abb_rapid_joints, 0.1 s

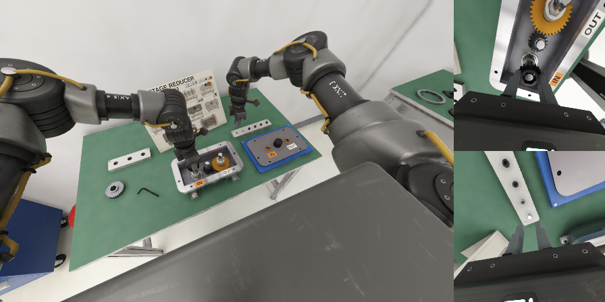R joints 94 23 -124 66 -61 16 54, 627 -297 90, -1 0 -100, -99 15 1, 25. L joints 98 -5 -114 94 -65 6 109, 459 -15 125, 0 1 -100, -98 -18 0, 35. Torso joints 804. Base. Camera 117 -28 668, 52 -22 -82, -38 -92 0
T_ROB_R: MoveAbsJ [93.5,23.2,-124.0,65.9,-61.2,15.8,54.2], vmax, fine, tool0;
T_ROB_R: g_MoveTo 24.8;
T_ROB_L: MoveAbsJ [97.5,-5.1,-114.1,94.1,-65.1,5.8,109.3], vmax, fine, tool0;
T_ROB_L: g_MoveTo 35.5;
Set_torso [803.9];
Set_base [0.0,0.0,0.0];

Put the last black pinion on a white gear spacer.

T_ROB_R: MoveAbsJ [93.5,23.2,-124.0,66.0,-61.3,15.8,54.2], vmax, fine, tool0;
T_ROB_L: MoveAbsJ [94.9,-5.6,-115.5,92.4,-64.1,3.6,108.2], vmax, fine, tool0;
T_ROB_L: g_MoveTo 0.0;
